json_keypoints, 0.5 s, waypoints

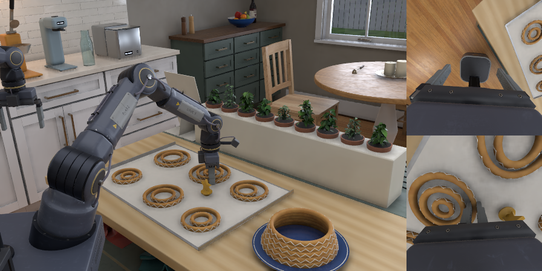R 452 -564 17, 0 0 -100, -100 0 0, 11. L 443 49 275, 0 0 -100, 0 -100 0, 110. Base. Camera -877 -462 728, 93 -5 -37, -8 -100 -4
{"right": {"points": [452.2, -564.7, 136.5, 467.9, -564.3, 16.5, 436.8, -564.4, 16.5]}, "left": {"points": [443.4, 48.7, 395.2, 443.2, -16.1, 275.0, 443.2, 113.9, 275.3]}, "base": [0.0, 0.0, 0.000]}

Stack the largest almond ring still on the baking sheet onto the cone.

{"right": {"points": [442.3, -563.9, 186.5, 452.4, -563.6, 66.5, 432.3, -563.6, 66.5]}, "left": {"points": [442.6, 49.0, 395.7, 442.5, -15.9, 275.7, 442.5, 114.1, 275.8]}, "base": [0.1, 0.1, 0.001]}
